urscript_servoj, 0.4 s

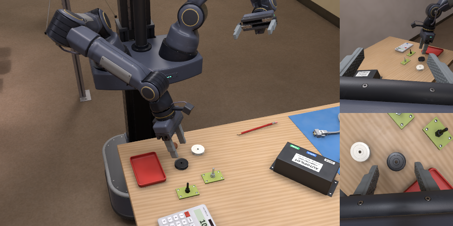R joints 9 62 38 79 123 -47 -6, 600 -23 78, 22 27 -94, 79 -61 1, 61. L joints 59 2 -1 128 74 84 15, 362 315 312, 78 -62 -7, -60 -73 -33, 110. Torso joints 523. Camera 1400 -280 867, -76 22 -61, 28 96 0
servoj([0.1485, 1.0829, 0.6589, 1.3717, 2.1391, -0.8285, -0.0964]) # right
rq_move(113) # right
servoj([1.0257, 0.0299, -0.0230, 2.2357, 1.2943, 1.4637, 0.2565]) # left
rq_move(0) # left
set_torso([0.523])

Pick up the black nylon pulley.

servoj([0.1325, 1.1148, 0.6489, 1.3333, 2.1418, -0.8529, -0.1027]) # right
rq_move(112) # right
servoj([1.0259, 0.0305, -0.0232, 2.2353, 1.2938, 1.4648, 0.2564]) # left
